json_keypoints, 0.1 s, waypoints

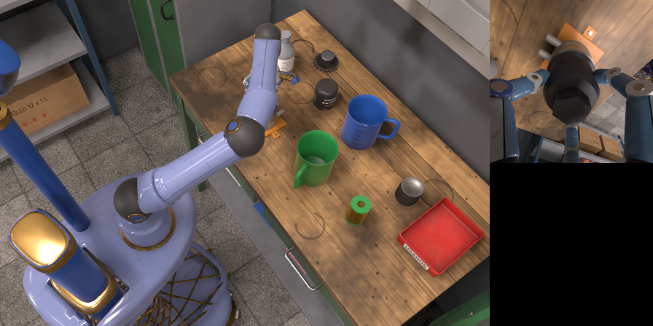R 581 -15 1016, 0 -1 -100, -98 22 0, 63, tips 0 -39 146, 34 19 146, -35 21 146. Base. Camera -153 -541 2178, 38 32 -87, 63 -77 0
{"arm": {"points": [581.3, -14.0, 1136.4, 621.8, -23.7, 1016.4, 540.4, -5.6, 1016.4], "thumb": [0.0, -39.0, 145.6], "index": [33.6, 19.3, 145.7], "middle": [-35.4, 21.2, 145.8]}, "base": [0.0, 0.0, 0.000]}

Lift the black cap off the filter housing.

{"arm": {"points": [580.6, -13.2, 1138.0, 613.2, -1.9, 1017.9, 548.3, -25.4, 1018.0], "thumb": [0.0, -4.8, 131.4], "index": [-7.9, -3.3, 121.8], "middle": [6.6, -5.8, 121.9]}, "base": [0.0, -0.2, 0.001]}
